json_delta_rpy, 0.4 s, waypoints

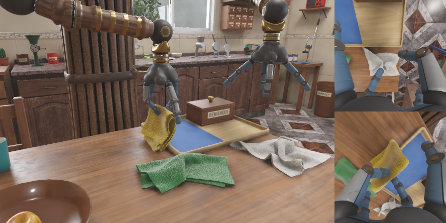R 431 82 126, 0 1 -100, -1 100 1, 8, tips 0 -16 175, 115 0 177, 0 12 174, -115 0 177. L 586 450 196, 0 -1 -100, -71 71 -1, 65, tips 0 42 179, 146 0 157, 0 -43 179, -146 0 158. Base. Camera 1167 -307 389, -83 47 -30, 49 87 0

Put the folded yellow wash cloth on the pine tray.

{"right": {"position": {"x": 1.1, "y": 110.1, "z": -67.2}, "rotation": {"roll": 0.2, "pitch": -0.3, "yaw": 0.0}, "grip": 0.00, "thumb": {"thumb_x": 0.0, "thumb_y": 5.5, "thumb_z": -3.0}, "index": {"index_x": 0.8, "index_y": 0.0, "index_z": 0.3}, "middle": {"middle_x": -0.2, "middle_y": -7.2, "middle_z": -4.1}, "ring": {"ring_x": -0.8, "ring_y": 0.0, "ring_z": 0.3}}, "left": {"position": {"x": 0.0, "y": -0.2, "z": 0.0}, "grip": 0.34, "thumb": {"thumb_x": 0.0, "thumb_y": 0.4, "thumb_z": 0.0}, "index": {"index_x": 0.1, "index_y": 0.0, "index_z": -0.1}, "middle": {"middle_x": 0.0, "middle_y": -0.1, "middle_z": 0.0}, "ring": {"ring_x": 0.1, "ring_y": 0.0, "ring_z": 0.3}}, "base": {"forward": 0.1, "left": 0.0, "turn_left": 0.0}}
